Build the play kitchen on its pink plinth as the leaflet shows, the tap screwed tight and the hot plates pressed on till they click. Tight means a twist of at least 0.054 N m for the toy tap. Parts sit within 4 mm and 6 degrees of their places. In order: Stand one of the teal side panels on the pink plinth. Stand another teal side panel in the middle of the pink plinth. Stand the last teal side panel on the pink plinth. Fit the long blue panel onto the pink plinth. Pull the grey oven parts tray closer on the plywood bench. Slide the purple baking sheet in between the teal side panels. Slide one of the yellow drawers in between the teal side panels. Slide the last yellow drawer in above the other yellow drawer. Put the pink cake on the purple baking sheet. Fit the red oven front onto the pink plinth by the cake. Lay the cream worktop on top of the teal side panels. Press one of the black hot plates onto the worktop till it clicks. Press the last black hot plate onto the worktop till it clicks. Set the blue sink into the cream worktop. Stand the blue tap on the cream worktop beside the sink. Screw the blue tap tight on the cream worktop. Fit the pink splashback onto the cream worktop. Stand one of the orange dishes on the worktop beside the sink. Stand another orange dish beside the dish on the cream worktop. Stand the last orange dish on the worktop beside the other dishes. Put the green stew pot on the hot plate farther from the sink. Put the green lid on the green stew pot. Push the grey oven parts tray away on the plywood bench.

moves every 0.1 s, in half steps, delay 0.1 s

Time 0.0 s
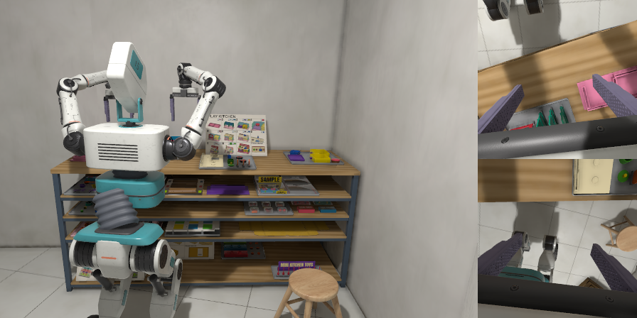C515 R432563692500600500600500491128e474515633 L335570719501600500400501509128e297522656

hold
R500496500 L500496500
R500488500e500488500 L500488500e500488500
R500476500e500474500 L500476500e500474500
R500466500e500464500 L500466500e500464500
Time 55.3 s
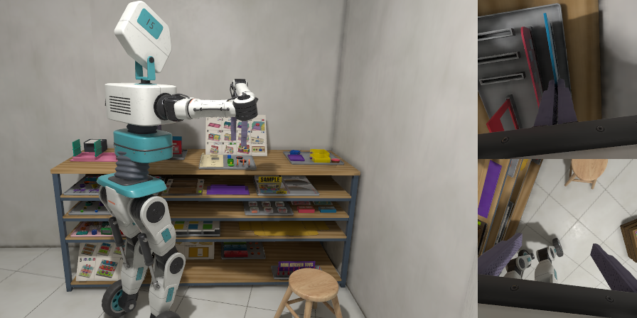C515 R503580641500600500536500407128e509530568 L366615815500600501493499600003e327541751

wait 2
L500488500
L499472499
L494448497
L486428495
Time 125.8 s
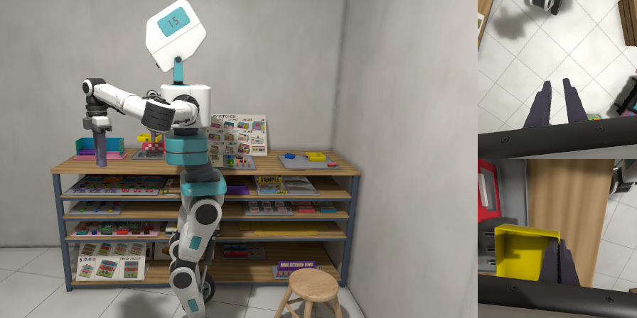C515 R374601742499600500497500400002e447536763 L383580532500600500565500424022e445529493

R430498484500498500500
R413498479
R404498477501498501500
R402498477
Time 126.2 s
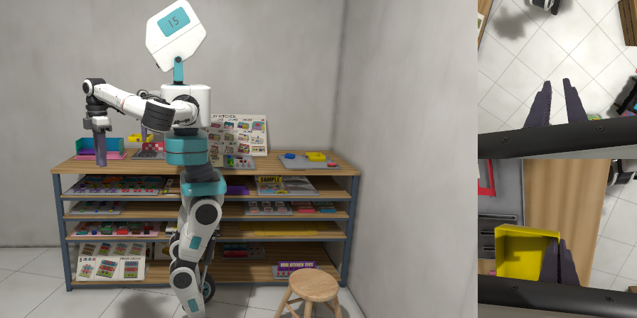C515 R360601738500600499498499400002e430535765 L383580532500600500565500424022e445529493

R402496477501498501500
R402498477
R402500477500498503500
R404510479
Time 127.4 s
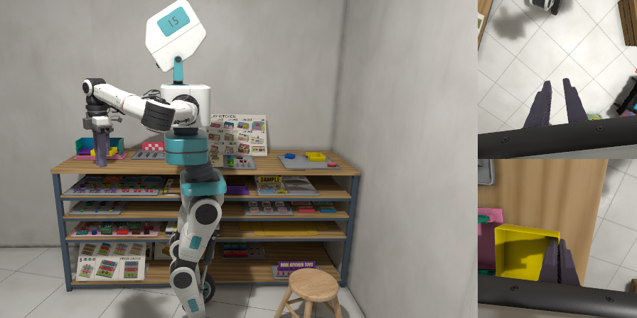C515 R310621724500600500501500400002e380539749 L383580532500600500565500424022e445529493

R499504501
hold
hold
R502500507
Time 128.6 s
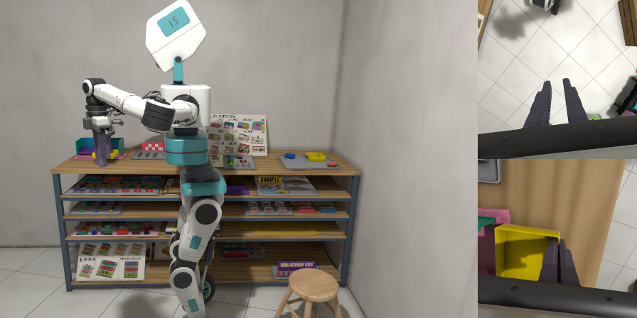C515 R310626731499600500501500400002e381540750 L383580532500600500565500424022e445529493

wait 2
R499498504
R498498511
R498498514497500500500
R499500513
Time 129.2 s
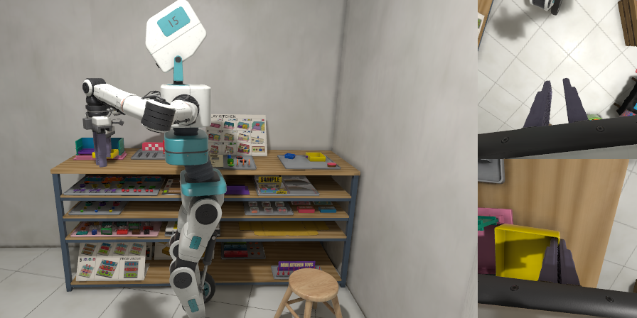C515 R310625732499600500501500400002e381540750 L383580532500600500565500424022e445529493

R498500511
R496500510
R496500510
R496500510
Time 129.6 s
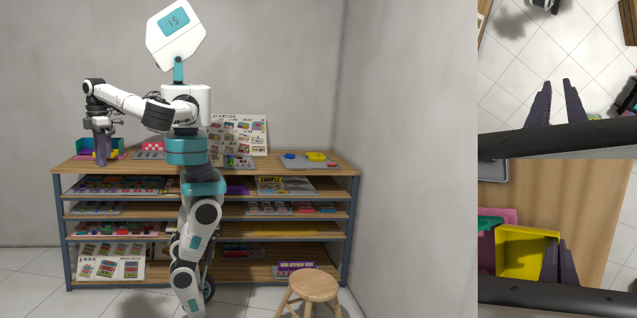C515 R309625734499600499501499400002e381540750 L383580532500600500565500424022e445529493

R499500510
R499500510501500501500
hold
hold
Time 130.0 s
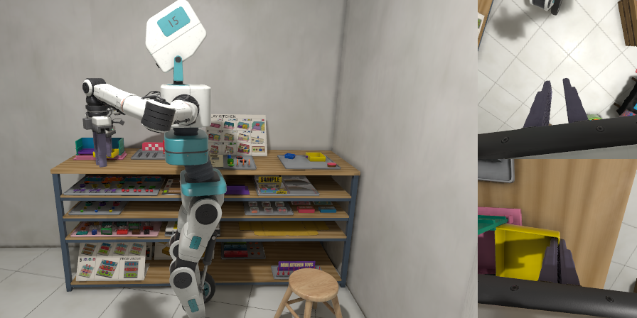C515 R309626737499600499501499400002e381540750 L383580532500600500565500424022e445529493

hold
R503498508500496500500
R505498518500494500500
R507500525500492500500
R505500530503490500500
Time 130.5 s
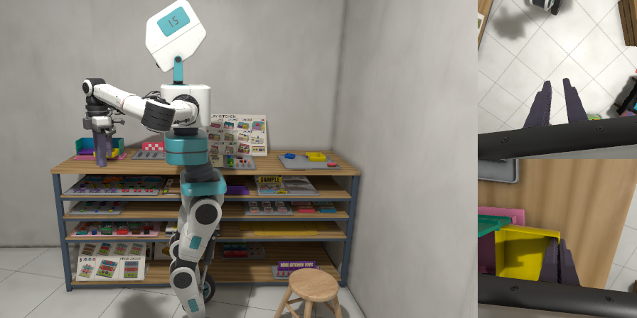C515 R309625739499600499503499400002e382540750 L383580532500600500565500424022e445529493

R504500537503492500500
R502500542500494500500
R500498547500496500500
R499500551
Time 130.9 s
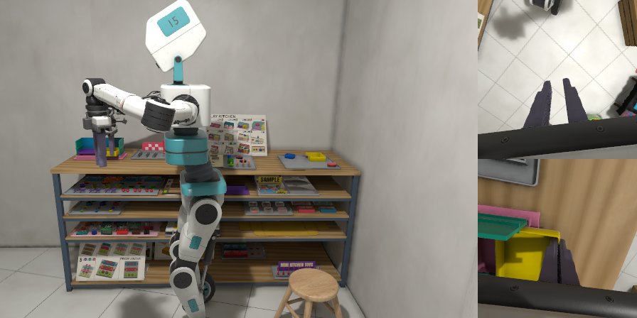C515 R310625746500600499510499400002e383540751 L383580532500600500565500424022e445529493

R495500553
R495500550
R497500538
R497502527
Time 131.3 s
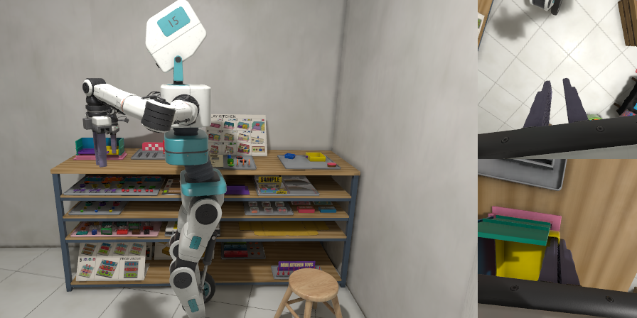C515 R309626758500600499510499401002e382541750 L383580532500600500565500424022e445529493

R498502514
hold
hold
R501500501500500500522
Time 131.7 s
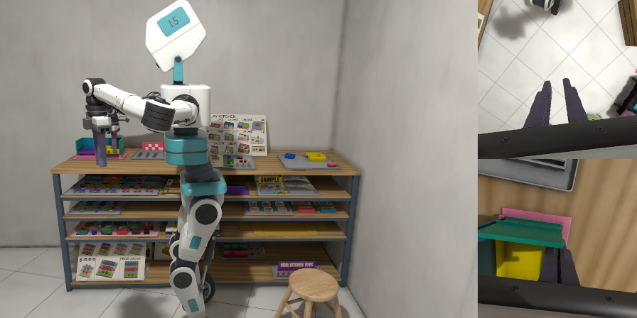C515 R308626761500600500510500401002e381542749 L383580532500600500565500424022e445529493

hold
hold
hold
hold
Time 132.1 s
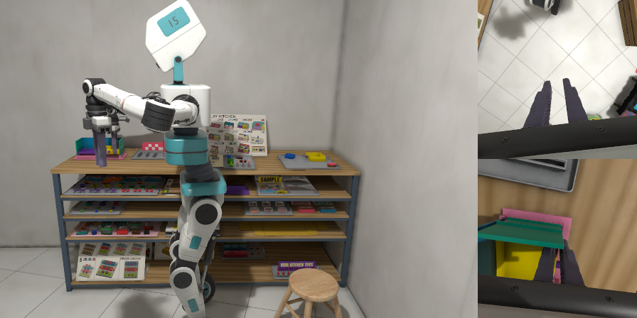C515 R308626761500600500510500401021e381542750 L383580532500600500565500424022e445529493

hold
R500498500
R500488500
R500474500
R499452499
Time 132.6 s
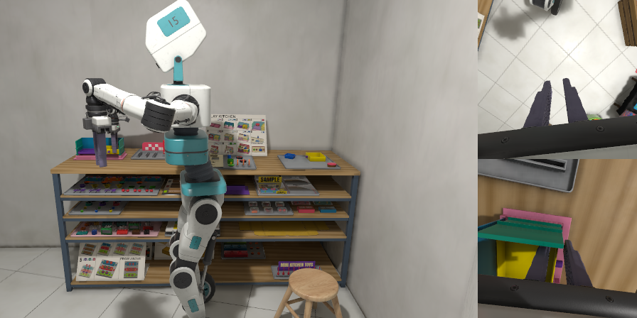C515 R308625761500600500510500401024e381541750 L383580532500600500565500424022e445529493

R499430499
R501412499
R510410501
R545442501500506500500
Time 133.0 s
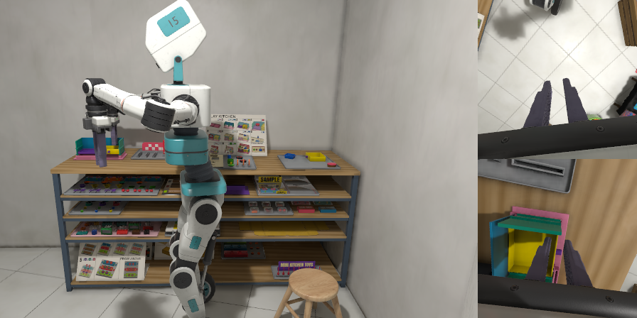C515 R308610761499600500510500401024e383537752 L383580532500600500565500424022e445529493

R581480504500512500500
R601498506499514499500
R603502503499514499500
R602504502499514499500
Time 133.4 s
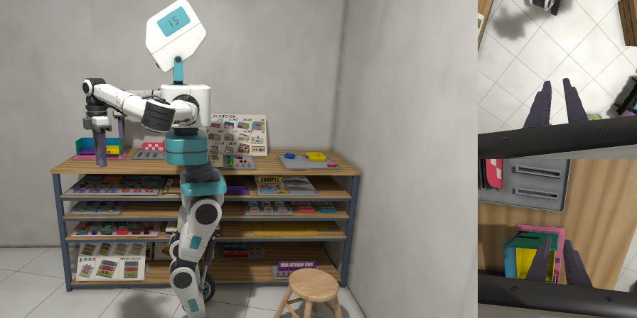C515 R323602763499600500503500400024e399535760 L383580532500600500565500424022e445529493

R602504502499514499500e598504518 Le499500499
R603504503497514497500e597508511
R603504503497514497500e599506505
R603502503499514499500e599504496
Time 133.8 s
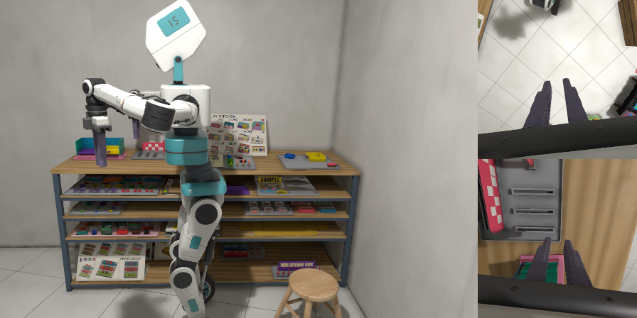C515 R346603764499600500493500400024e422535765 L383580532500600500565500424022e445529493

R601502503499514499500e597508489
R593502502500512497500
R581502501500510497500
R557502501499508499500
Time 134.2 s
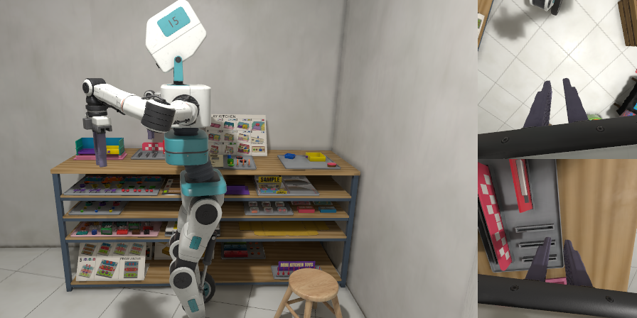C515 R367603765499600501483501402024e443536764 L383580532500600500565500424022e445529493

R534502502
R516502501499502499500
R506500500
hold
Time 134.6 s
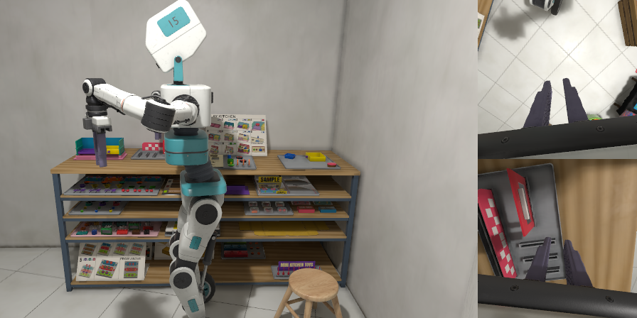C515 R376603766499600500479500402024e452536761 L383580532500600500565500424022e445529493

hold
B500500499
B500500489
B500500474
L499500501 B500500463
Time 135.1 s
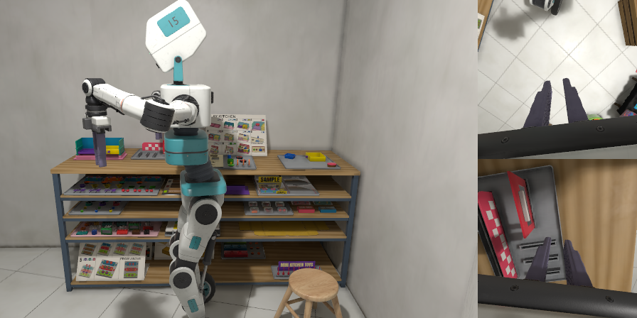C515 R378603767499600500477500403024e453536762 L382580533500600500564500423022e443529493

R501500501 B500500464
R501500501 B500500478
B495500494
R499500499 L501500499 B483500501
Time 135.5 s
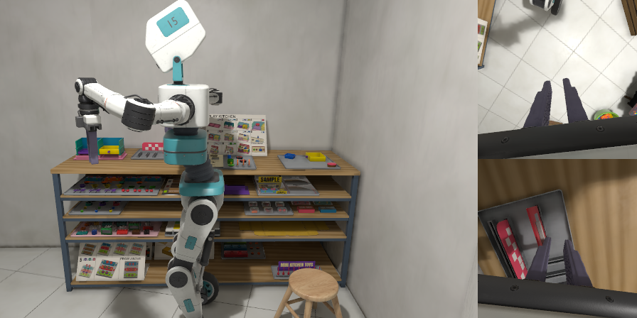C515 R392603773499600500468500405024e466536761 L373580541500600500557500418022e429529494

B467500502
R504500501500500500500 B455500501
B449500500
B451500499
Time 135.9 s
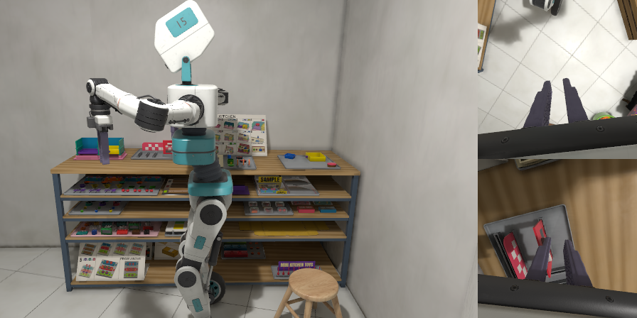C515 R403603774500600500468500405024e478536762 L386580541500600500557500418022e443529495

B459500500
B472500500
B488500500
R496500499 B499500495
